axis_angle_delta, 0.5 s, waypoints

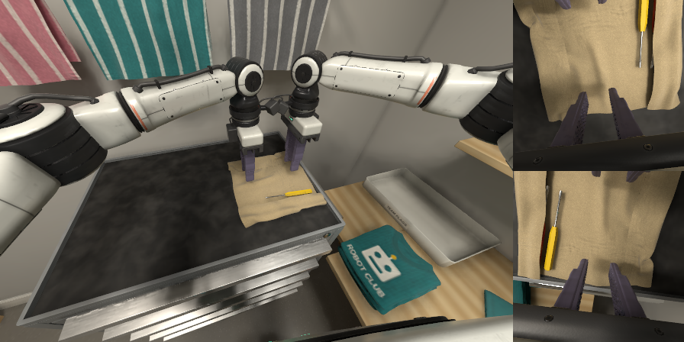R 531 -175 1012, 0 0 -100, 99 15 0, 35. L 511 -36 1009, -1 1 -100, -99 -15 1, 35. Base. Head -8 45. Camera 150 -11 1373, 70 -10 -71, -14 -99 0

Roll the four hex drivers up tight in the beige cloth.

right position: 6.7 0.5 -1.9; rotation: -0.07 -0.99 -0.14 0.5
left position: 6.6 1.3 -1.9; rotation: 0.05 -1.00 0.00 0.3
base: 0.0 0.0 0.0
head: 0.0 -0.2
